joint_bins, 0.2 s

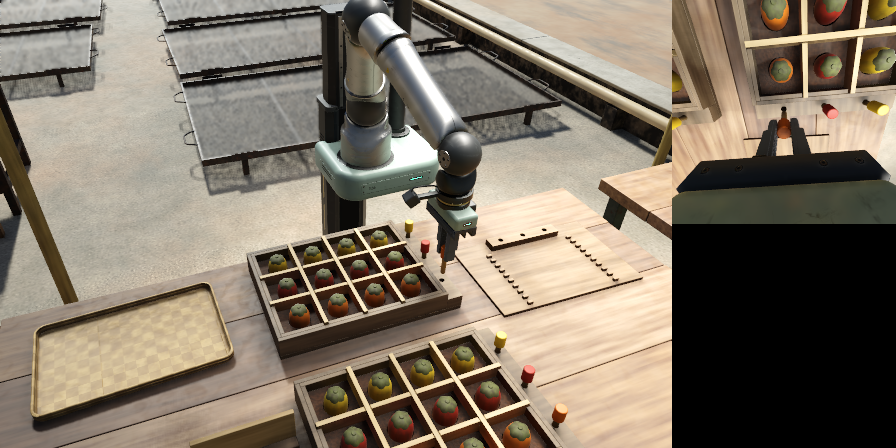R joints 31 36 34 92 -22 60 101, 588 -65 114, 0 0 -100, -100 2 0, 18. Torso joints 467. Base. Camera 1298 -570 802, -75 29 -59, 36 93 -1

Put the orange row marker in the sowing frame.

130 132 131 133 121 120 133 27 128 128 128 128
